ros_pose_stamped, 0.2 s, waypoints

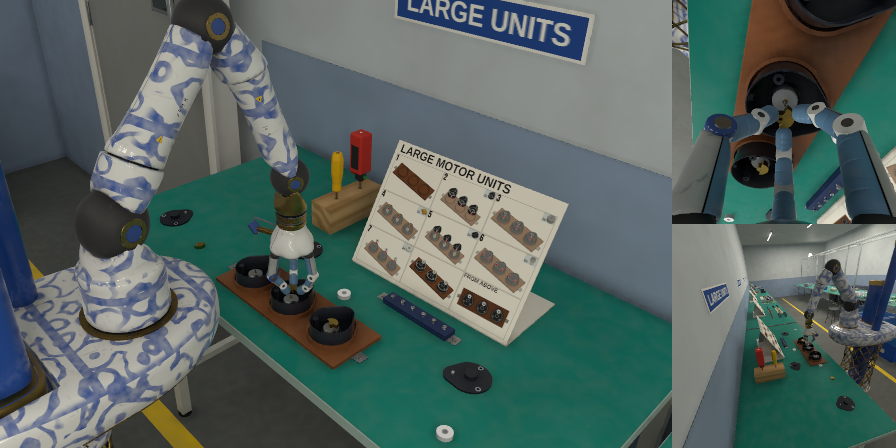R 404 -15 65, 0 0 -100, 98 -20 0, 18, tips 0 -15 147, 16 9 146, -15 9 146. Base. Camera -292 -869 871, 59 62 -51, 73 -69 1
pose: {position: {x: 0.4037, y: -0.0146, z: 0.0646}, orientation: {x: -0.776, y: -0.631, z: 0.001, w: 0.000}}
gripper: {position: 0.0178}
thumb: {thumb_x: 0.0000, thumb_y: -0.0151, thumb_z: 0.1466}
index: {index_x: 0.0157, index_y: 0.0092, index_z: 0.1461}
middle: {middle_x: -0.0151, middle_y: 0.0086, middle_z: 0.1465}
base: {forward: 0.0000, left: 0.0000, turn_left: 0.000}

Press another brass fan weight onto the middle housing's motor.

pose: {position: {x: 0.4074, y: -0.0124, z: 0.0654}, orientation: {x: -0.775, y: -0.632, z: 0.000, w: 0.000}}
gripper: {position: 0.0028}
thumb: {thumb_x: 0.0000, thumb_y: -0.0115, thumb_z: 0.1454}
index: {index_x: 0.0119, index_y: 0.0071, index_z: 0.1444}
middle: {middle_x: -0.0101, middle_y: 0.0055, middle_z: 0.1442}
base: {forward: -0.0001, left: -0.0001, turn_left: 0.000}
